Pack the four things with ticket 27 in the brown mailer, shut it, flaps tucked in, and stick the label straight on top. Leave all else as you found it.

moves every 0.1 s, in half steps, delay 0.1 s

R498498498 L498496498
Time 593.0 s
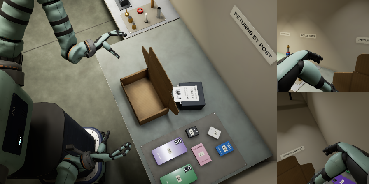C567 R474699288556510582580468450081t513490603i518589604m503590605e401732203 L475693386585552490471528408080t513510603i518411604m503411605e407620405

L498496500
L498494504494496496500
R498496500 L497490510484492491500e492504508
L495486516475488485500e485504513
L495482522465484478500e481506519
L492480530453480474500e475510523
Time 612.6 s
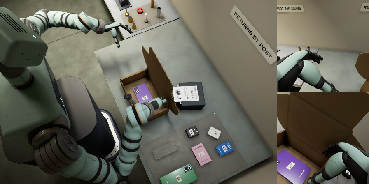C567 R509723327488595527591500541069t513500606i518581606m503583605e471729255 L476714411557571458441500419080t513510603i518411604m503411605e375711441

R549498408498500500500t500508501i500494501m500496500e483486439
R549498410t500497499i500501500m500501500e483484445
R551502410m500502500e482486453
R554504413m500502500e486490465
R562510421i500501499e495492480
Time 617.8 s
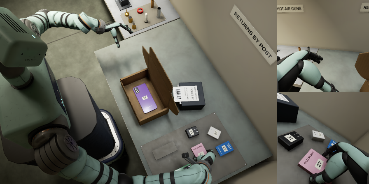C567 R562750279488596526591500541036t513505605i513571605m505537562e476722247 L476714411557571458441500419080t513510603i518411604m503411605e375711440

Rt500509500i501491500m500500497
hold
R498486500m500500497
R498466500
R494446500500498500500
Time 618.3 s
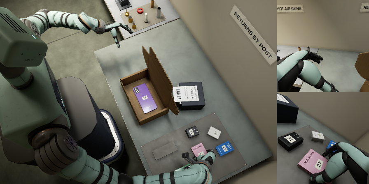C567 R562749279488596526591500541035t513506605i513570606m505537557e476722247 L476714411557571458441500419080t513510603i518411604m503411605e375711440

R488430503m500500498e508488490
R486440503
R492470502
Rm500500498
R498496500
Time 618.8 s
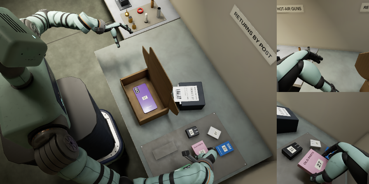C567 R560737280488596526591500542035t513506605i513570606m505537554e478719244 L476714411557571458441500419080t513510603i518411604m503411605e375711440

R498496500
R476488507i500492499m500501499
R437472519
R411462526
R402458529
R402460535e459512476
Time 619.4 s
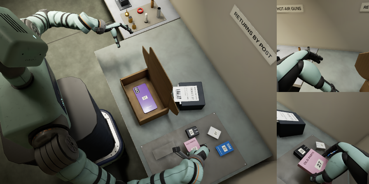C567 R549732284488596526591500542035t513506605i512570605m505538553e471722240 L476714411557571458441500419080t513510603i518411604m503411605e375711440

R406464543502500502500e467510484
R413470554e478508491
R421476566e494506502
R430484579e507508516
R439490589e516510535
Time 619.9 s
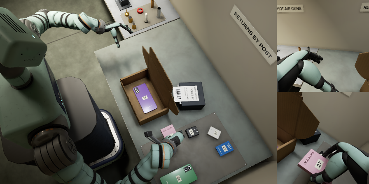C567 R525724297489596526591499541035t513506605i512570605m505538553e464725236 L476714411557571458441500419080t513510603i518411604m503411605e375711440

R447492593e524512549
R451494596e525512559
R451496596e525512567
R451496596e522512575
R453496596e518510581
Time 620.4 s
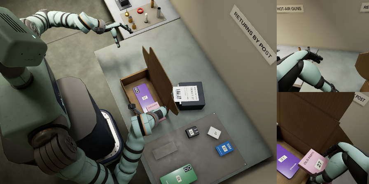C567 R510723323488596526591500541035t513506605i512570605m505538553e470728250 L476714411557571459441500419080t513510603i518411604m503411605e375711440

R453496596502500500500
R455504592
R458516588
R467536566
R484562535
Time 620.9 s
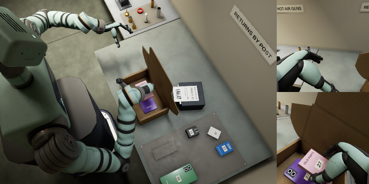C567 R498725349488596527591500541035t513506605i512570605m505538553e472730272 L476714411557571459441500419080t513510603i518411604m503411605e375711440

R495576512e488508465
R500576498e490504459
R502566496500502500500e490504467
R502548496
R500528498t500505500i500496500
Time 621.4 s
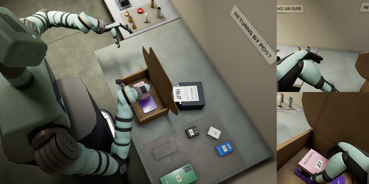C567 R496744355488596526591500541035t513506605i512570605m505538553e468732266 L476714411557571458441500419080t513510603i518411604m503411605e375711441

Rt501500500i500499500
R500500496t500499500i500501500
Rt500498500i500501500
Rt500498500i500502500
Rt500497500i500503500
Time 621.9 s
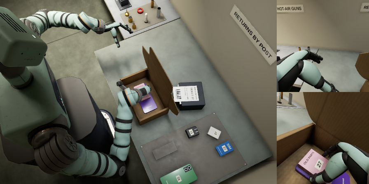C567 R497748355488596527591500541038t513504605i512571605m505538553e467733265 L476714411557571458441500419080t513510603i518411604m503411605e375711441

Rt500495500i500506500m500499504
Rt500497500m500500505
Rt500499500m500500505
Ri501501500m500500505
Rm500499504
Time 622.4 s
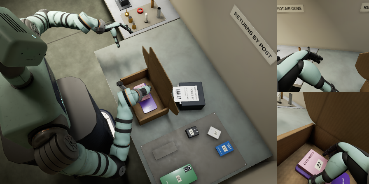C567 R497748355488596527591500540045t513500605i512577605m505537557e467733265 L476714411557571458441500419080t513510603i518411604m503411605e375711441

Rm500499503
Rm500500502
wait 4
R498496496
hold
hold
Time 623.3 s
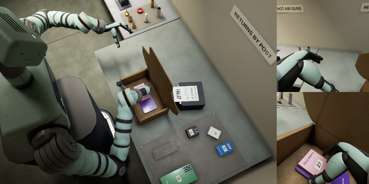C567 R497748354488596527591500541044t513500605i513578605m505537562e467733264 L476714411557571458441500419080t513510603i518411604m503411605e375711441

hold
R500466496
R500432494
R501412490
R503406480502502500500t500502500i500497500e520490531
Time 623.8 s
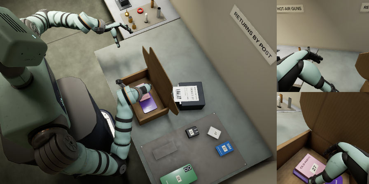C567 R497738354488596527591500540044t513500605i513578605m505537562e468732267 L476714411557571458441500419080t513510603i518411604m503411605e375711441

R516418457502510498500t500504500i500496500
R527440433504520498500
R536468418506530498500t500503500i500496500
R543488410506534496500t500501500i499500500
R545498406506534496500t500502500i500498500
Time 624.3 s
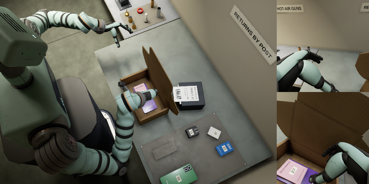C567 R504722338495594532597497524038t513504605i513573605m505537562e469732267 L476714411557571458441500419080t513510603i518411604m503411605e375711441

R543500406508536498500t500501500i500501500
R543500408508536496500t500499500e475498439
R543500410506536496500t500499500e477494441
R545500410506536496500
R544500412506534496500
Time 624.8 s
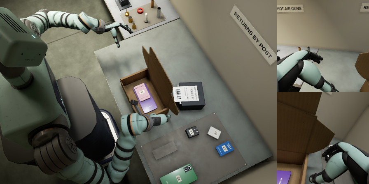C567 R517722313509592539599494491038t513505605i513574605m505537562e462732250 L476714411557571458441500419080t513510603i518411604m503411605e375711441

R548502418506536496500
R556504427506536496500
R563508439506536496500
R571510451508536496500
R578514466508534496500e525494513
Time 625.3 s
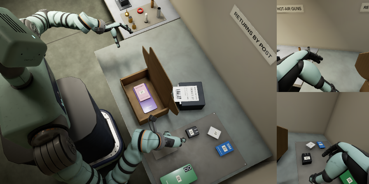C567 R533724294524589540591494459038t513504605i513574605m505537562e458731243 L476714411557571458441500419080t513510603i518411604m503411605e375711441

R585516474506536496500e537492520
R591518483506536496500
R593520487506536496500
R593520489506536496500
R593518489508534494500e554478539
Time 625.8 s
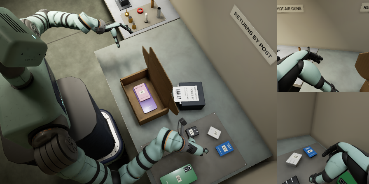C567 R558729287539585535572496431038t513504605i513574605m505537562e468729250 L476714411557571458441500419080t513510603i518411604m503411605e375711441

R593518489508534494500e558472539
R591520489506536494500e560468545
R579530492506536496500e552470547
R560534495506532496500
R532522498504518496500
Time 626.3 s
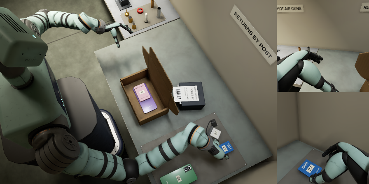C567 R582737284551582526545500411038t513504605i513574605m505537562e482722261 L476714411557571458441500419080t513510603i518411604m503411605e375711441

R508506500
hold
R498496500
hold
L500498500
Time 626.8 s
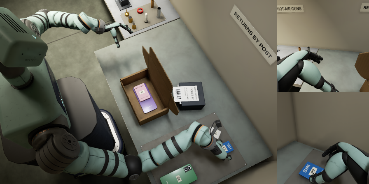C567 R585739284554581524541500409038t513504605i513574605m505537562e485720264 L476714411557571459441500419080t513510603i518411604m503411605e375711441

hold
R500496502
hold
hold
hold
R508522504500502500500
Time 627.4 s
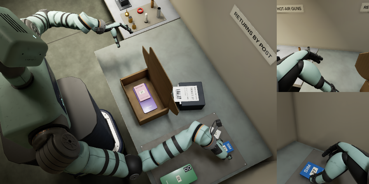C567 R585739284554581524541500409038t513504605i513574605m505537562e485720265 L476714411557571458441500419080t513510603i518411604m503411605e375711441

R516544509
R510546506
R502538500
R498520498
R496504498
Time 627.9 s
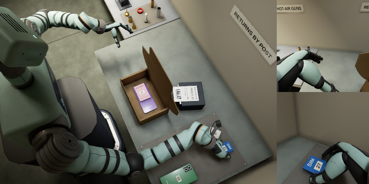C567 R588749286554581524540500408038t513504605i513574605m505537562e486719266 L476714411557571458441500419080t513510603i518411604m503411605e375711441

hold
R498496500t500502500i500497500
Rt500504500i500495500
Ri500495500
Rt500503500i500495500
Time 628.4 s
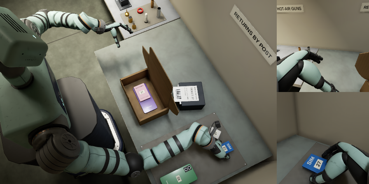C567 R588750285554581524540500408035t513506605i513571605m505537562e486720266 L476714411557571458441500419080t513510603i518411604m503411605e375711441

Rt500503500i500495500
Rt500503500i500495500
Rt500504500i500495500
Rt500501500i500499500
Rt500505499i500495499m500500499
Rm500500497
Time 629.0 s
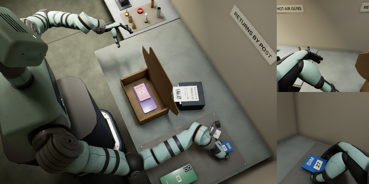C567 R588750285554581524540500408029t513510605i513565605m505537562e486720266 L476714411557571458441500419080t513510603i518411604m503411605e375711441

Rt500506499i500494499
Rt500506500m500500497
R498494500m500500497
R498476500i501494500
R496456500
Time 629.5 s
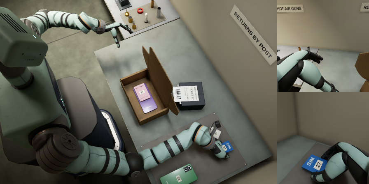C567 R587749286554581524540500408028t513510604i512564605m505537558e486720266 L476714411557571458441500419080t513510603i518411604m503411605e375711441

R490438499e504494498
R486432499e504494500
R490454499e504496502
R494482500
hold
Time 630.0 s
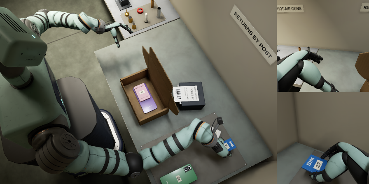C567 R585736286554581524540500408028t513510605i513564606m505537557e486719266 L476714411557571458441500419080t513510603i518411604m503411605e375711440

hold
R456488504500486500500
R414478506500470500500
R398474507500464500500e433544445
R398474507500462500500e435532445
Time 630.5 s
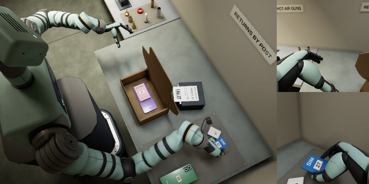C567 R574733287550581531553500415028t513510605i513564606m505537557e479724262 L476714411557571458441500419080t513510603i518411604m503411605e375711440

R400476507500462500500e436526449
R401478509500464500500e438518449
R399478509500462502500e442514449
R401476511500462502500e444508451
R405478519500462502500e452502458
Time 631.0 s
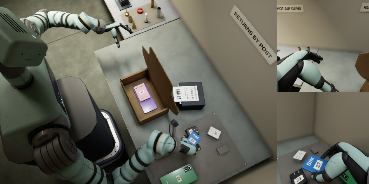C567 R546727290537581546579500438028t513510605i513564606m505537557e462731247 L476714411557571458441500419080t513510603i518411604m503411605e375711441

R412480528500462502500
R422484540500462500500
R429488555502462500500
R438492569502462502500
R446496579500462502500
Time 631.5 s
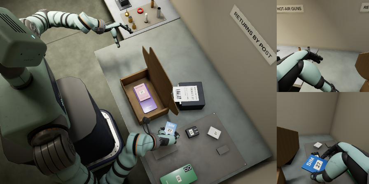C567 R524723302519581556595499469028t513510605i513564606m505537557e452732240 L476714411557571458441500419080t513510603i518411604m503411605e375711440

R450498588500462502500
R451496592502462500500
R453496594502462500500
R453498592500462502500
R453498592500462502500
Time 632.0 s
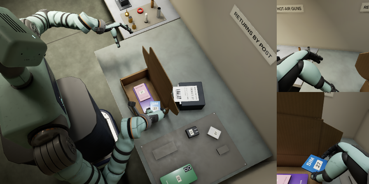C567 R510723326498581558600500504028t513510605i513564606m505537557e457733247 L476714411557571458441500419080t513510603i518411604m503411605e375711440

R453498594502462500500
R455502594502462500500
R458512588500464500500
R469538563502474500500
R484564535502486500500
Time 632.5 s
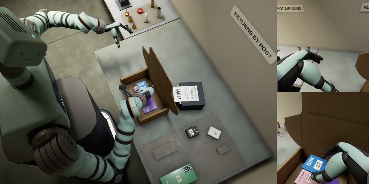C567 R498726351479581554593500536028t513510605i513564606m505537557e465733260 L476714411557571458441500419080t513510603i518411604m503411605e375711440

R493574516
R498572504500498500500
R500556498500498500500
R500536498t500505500i500496499m500500499
R498518498t500502500i500499500
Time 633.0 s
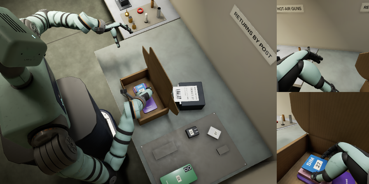C567 R497744354476581553591500541028t513510605i513564606m505537557e458735258 L476714411557571458441500419080t513510603i518411604m503411605e375711440

Rt500499500i500501500m500500501
Ri500501500m500500501
Rt500498500i500502500
Rt500497500i500502500
Rt500494500i500507500m500500501
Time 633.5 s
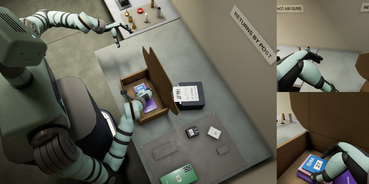C567 R497746354476581553591500541030t512508605i512566606m505537557e457736257 L476714411557571458441500419080t513510603i518411604m503411605e375711440

Rt500497500m500500503
Rt500499500m500500504
Rt500501500
Rm500500502
hold
Rm500500501
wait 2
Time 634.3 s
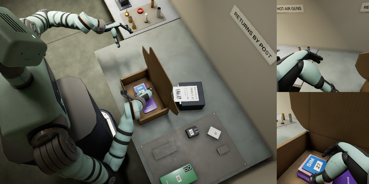C567 R497746354476581553591500541036t512505605i512573606m505537562e457736257 L476714411557571458441500419080t513510603i518411604m503411605e375711440

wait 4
R498464496
R498430492
R503412484
R509408470500504500500t500496500i500504500
R521430445502510500500t500492500i500508500
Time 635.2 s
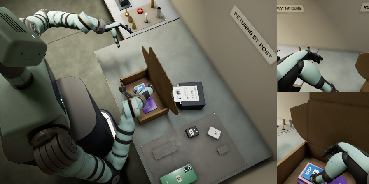C567 R498731352477581554592500540037t512505605i512573606m505537562e462734259 L476714411557571458441500419080t513510603i518411604m503411605e375711440

R534460420502516500500
R543482408502522500500
R545492404502524500500
R545498404502524500500
R545500406502524500500
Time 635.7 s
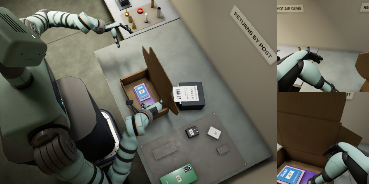C567 R508723329487580559597499523048t512497605i512580606m505537562e462730246 L476714411557571458441500419080t513510603i518411604m503411605e375711440

R547500406500524500500
R547498406500524500500
R549500410502524498500e472490465
R554502415502526498500e477496479
R570508431500528500500e496498496
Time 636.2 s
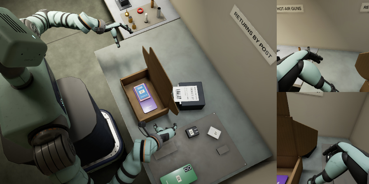C567 R522723304500579562600499501049t512497605i512580606m505537562e454726231 L476714411557571458441500419080t513510603i518411604m503411605e375711441

R583512450500528500500e517502515
R591518475502528500500
R596522499502528498500
R597524513500526498500
R597524519500524498500
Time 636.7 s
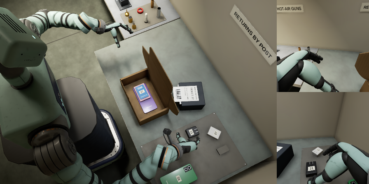C567 R547728295516578561597500475048t512497605i512580606m505537562e460727236 L476714411557571459441500419080t513510603i518411604m503411605e375711440

R597524523502524498500
R593524523502524498500
R581534520500524498500
R565542517500524498500
R535526512
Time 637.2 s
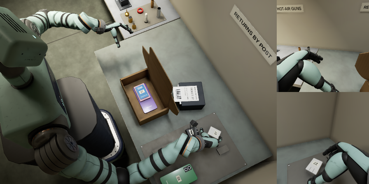C567 R573737300529577557589500455048t512497605i512580606m505537562e474726253 L476714411557571459441500419080t513510603i518411604m503411605e375711440

R510506506
hold
R496498502500502500500
R498498502
hold
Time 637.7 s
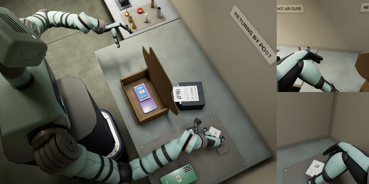C567 R576739301532577556587500451048t512497605i512580606m505537562e476726257 L476714411557571459441500419080t513510603i518411604m503411605e375711440

hold
hold
R508518502
R518540507
R512544507
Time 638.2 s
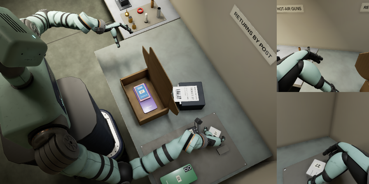C567 R577743302532577556587500451048t512497605i512580606m505537562e476726258 L476714411557571458441500419080t513510603i518411604m503411605e375711440

R502536502
R498520500
hold
hold
Rt500502500i500498500
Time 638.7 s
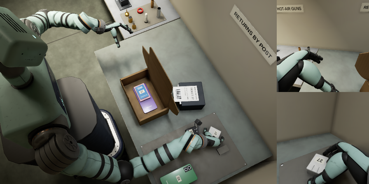C567 R578749302532577556587500451048t512497605i512580606m505537562e476726260 L476714411557571458441500419080t513510603i518411604m503411605e375711440

Rt500504500i500496500
Rt500504500
Rt500504500i500497500
Rt500504500i500496500
Rt500504500
Ri500496500
Rt500503500i500496500
Rt500503500
Rt500503500i500496500
Rt500503500i500496500
Rt501500500i500499500
Rt501504500i501496500m500500499
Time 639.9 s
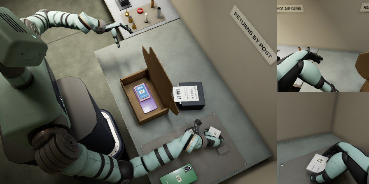C567 R578749302532577556587500451033t512507605i512569606m505537562e476726260 L476714411557571458441500419080t513510603i518411604m503411605e375711440

Rt501509499i501491499m500500497
Rt500511499i501490499
Rt500512499i501488499m500500497
R498494498t500512499m500500497
R498476498
R496456498m500500497
